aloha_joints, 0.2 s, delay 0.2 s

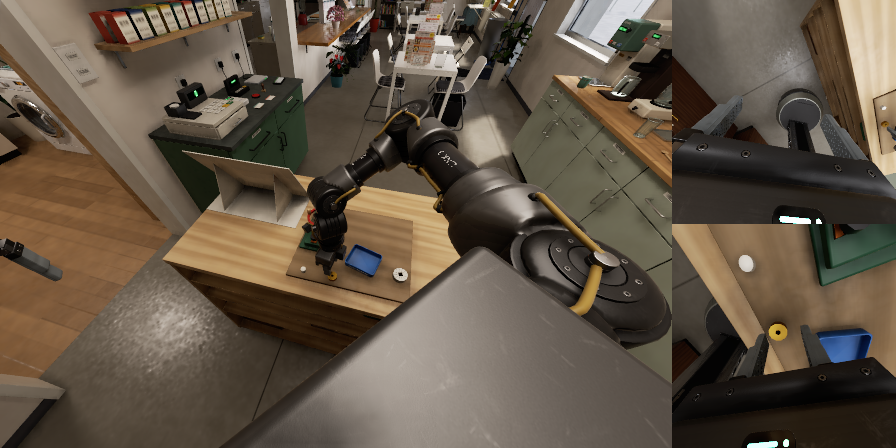R joints 87 33 -121 113 -60 -15 -46, 430 -242 71, 1 0 -100, 55 -84 0, 46. L joints 119 36 -113 94 -84 23 144, 549 315 360, 0 0 -100, 0 -100 0, 110. Torso joints 869. Head -35 49. Camera 114 -44 712, 54 -37 -76, -57 -82 0
[2.081, 0.633, -1.974, 1.633, -1.461, 0.399, 2.509, 1.00, 1.523, 0.572, -2.112, 1.974, -1.053, -0.255, -0.801, 0.42, 0.869, -0.603, 0.863]

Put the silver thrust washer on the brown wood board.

[2.081, 0.634, -1.974, 1.632, -1.461, 0.399, 2.508, 1.00, 1.643, 0.615, -2.040, 1.805, -1.138, -0.037, -0.682, 0.42, 0.869, -0.602, 0.863]
